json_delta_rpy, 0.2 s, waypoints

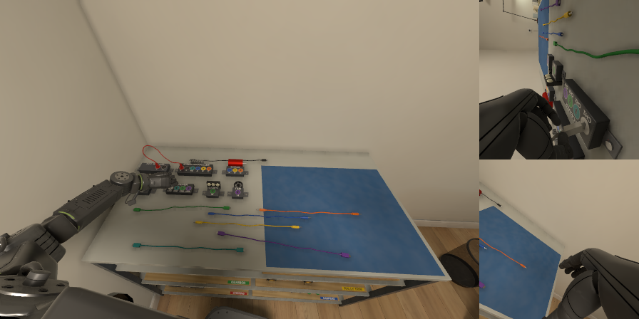R 344 -419 371, 0 0 -100, 100 1 0, 81, tips 13 -10 103, 18 89 104, 3 90 105, -11 90 102, -24 88 86. L 534 416 49, 71 5 -70, -13 99 -6, 5, tips 15 -27 91, 15 -52 91, 6 -36 62, -8 -34 56, -18 -32 50. Base. Head 13 46. Camera 131 18 683, 68 15 -72, 22 -98 0

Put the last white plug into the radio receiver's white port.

{"right": {"position": {"x": -0.1, "y": 0.1, "z": -0.2}, "thumb": {"thumb_x": 0.0, "thumb_y": 0.1, "thumb_z": 0.0}, "index": {"index_x": 0.0, "index_y": -0.1, "index_z": 0.0}, "ring": {"ring_x": 0.0, "ring_y": -0.1, "ring_z": 0.0}}, "left": {"position": {"x": 2.0, "y": 1.8, "z": 0.3}, "rotation": {"roll": -0.1, "pitch": 0.0, "yaw": 0.0}, "thumb": {"thumb_x": -0.1, "thumb_y": -0.3, "thumb_z": -0.1}, "index": {"index_x": -0.2, "index_y": 0.1, "index_z": -0.1}, "middle": {"middle_x": 0.0, "middle_y": -0.1, "middle_z": 0.2}, "little": {"little_x": 0.3, "little_y": 0.0, "little_z": 0.1}}, "base": {"forward": 0.2, "left": 0.0, "turn_left": 0.0}}
